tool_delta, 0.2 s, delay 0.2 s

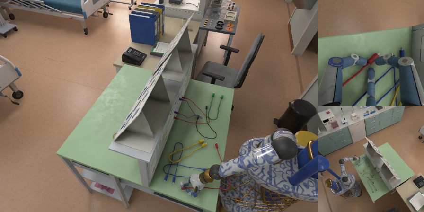R 151 1177 402, -55 83 -2, -45 -28 84, 21, tips 0 -19 133, 16 9 133, -16 10 133. Base. Camera 1185, 0 75 66, 100 0 0

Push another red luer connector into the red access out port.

R499499502500500500490t500504500i495497500m504497500
